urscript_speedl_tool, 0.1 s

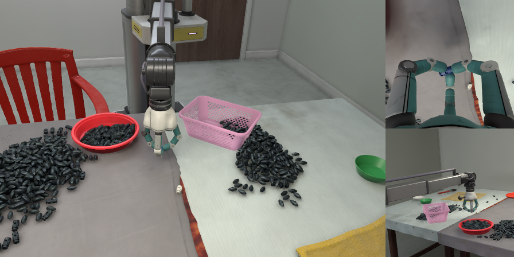R -66 565 765, 0 100 0, 83 0 -56, 11, tips 0 -15 132, 10 6 131, -11 7 131. Camera 613, 2 53 85, 100 -5 0

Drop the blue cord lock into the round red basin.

speedl(in_tool([0.000, 0.000, 0.016, 0.00, 0.00, 0.00]), a=5)
rq_move(242)
set_thumb([0.000, 0.000, 0.000])
set_index([0.000, 0.000, 0.000])
set_middle([0.000, 0.000, 0.000])
